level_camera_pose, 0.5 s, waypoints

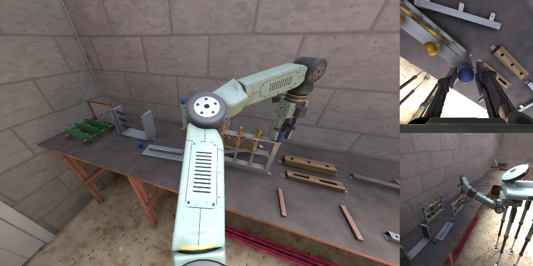R 333 318 452, 0 100 0, 94 0 35, 40. Base. Head 4 35. Camera 559, 0 57 82, 100 0 0
R583579363500600500594500535040 B500500500 E500500

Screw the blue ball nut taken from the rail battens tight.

R583579363500600500590500543000
